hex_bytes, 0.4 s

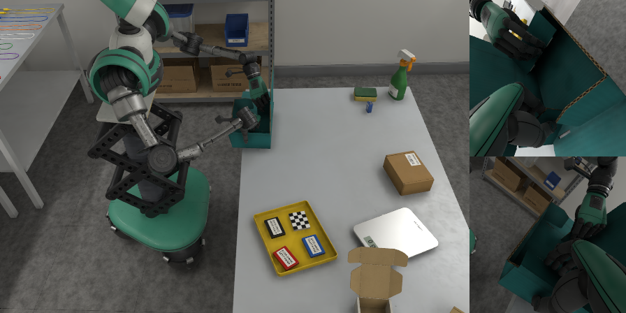R -17 1116 1274, 1 100 9, 7 -9 99, 52, tips 17 16 125, 22 82 125, 4 83 126, -12 78 122, -28 79 109. L 55 1130 1458, 36 93 -1, 2 1 100, 0, tips 17 -44 122, 16 -55 126, 6 -45 62, -10 -43 56, -22 -42 51. Base. Camera 1917, -4 70 72, 100 6 0

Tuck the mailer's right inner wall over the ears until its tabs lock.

7F07C98668F98127E39DD8008008008008008008008008008008008008008008007D2802780800800800FFF800800800800800800800800800800800800800800800800800800
